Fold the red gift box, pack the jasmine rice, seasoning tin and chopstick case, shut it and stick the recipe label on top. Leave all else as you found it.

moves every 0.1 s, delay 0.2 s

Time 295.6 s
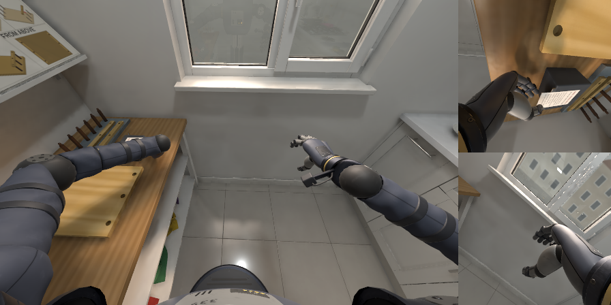C548 R560606341492588546486453587070t515505625i521589625m504589625r488590621l473589609e629587245 L395639390428510568492401507026t515473624i521433625m504433625r487432621l472430609e397574301 E500548

L494500505
hold
hold
hold
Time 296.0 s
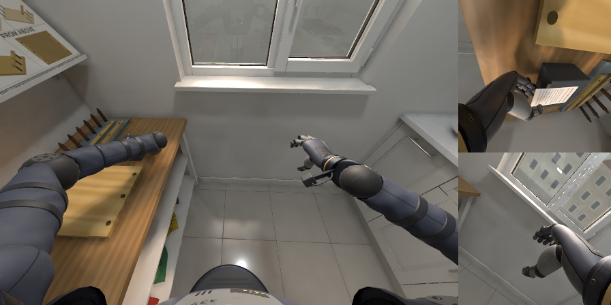C548 R560606341492588546486453587070t515505625i521589625m504589625r488590621l473589609e629587245 L392639393428510568492401507026t515473624i521433625m504433625r487432621l472430609e397574301 E500548

Lt500495500i500505500m500505500r500504500l500505500
hold
Lt500495500i500505500m500505500r500504500l500505500
Lt500496500i500505500m500505500r500504500l500505500
Lt500496500i500505500m500505500r500504500l500505500
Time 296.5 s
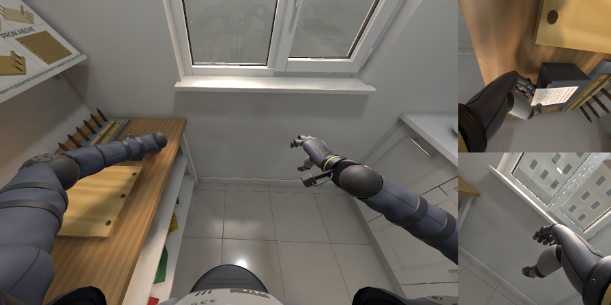C548 R560606341492588546486453587070t515505625i521589625m504589625r488590621l473589609e629587245 L392639393428510569492401507017t515469624i521437625m504437625r487436621l472435609e397574301 E500548

Lt500496500i500505500m500505500r500504500l500505500
Lt500496500i500505500m500505500r500504500l501506500
Lt500496500i500506500m500505500r500504500l501505500
Lt500496500i500506500m500505500r500504500l500505500
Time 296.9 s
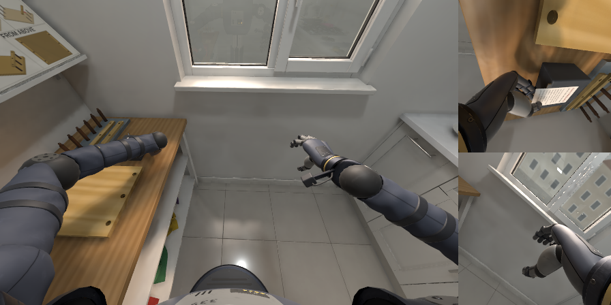C548 R560606341492588546486453587070t515505625i521589625m504589625r488590621l473589609e629587245 L392639393428510569492401507007t515464624i521443626m504443625r487441621l472441609e397574301 E500548

Lt500496500m500504500r500504500
Lr500504500l500502500
Lt500496498i500504498m500501499r500508500l500505500
Lt501492497i499506498m500501499
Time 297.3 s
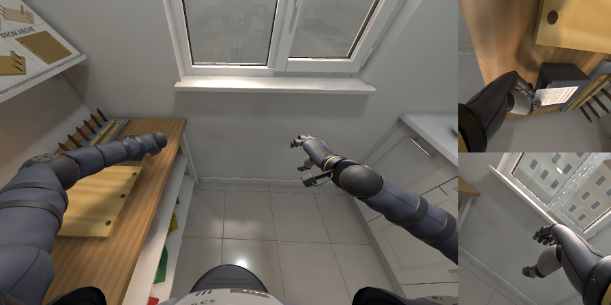C548 R560606341492588546486453587070t515505625i521589625m504589625r488590621l473589609e629587245 L392639393428510569492401507000t515462625i521448626m504448626r487446621l472447609e397574301 E500548

Lt501488496i499508497m500502499
Lt501489496m500502498
Lt501489496i500509497m501504498
hold
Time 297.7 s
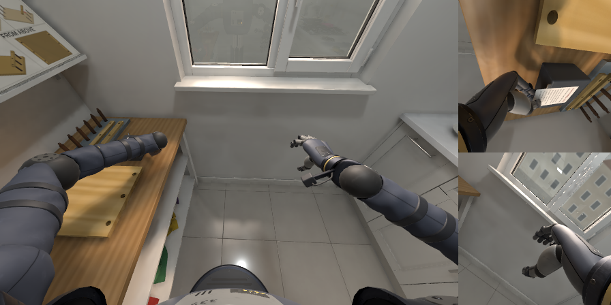C548 R560606341492588546486453587070t515505625i521589625m504589625r488590621l473589609e629587245 L392639393428510569492401507000t515460624i521448626m504448625r487453621l472451609e397574301 E500548

L503498500i499508497
L509496499m500503499
L515491499
R501500500 L518484499
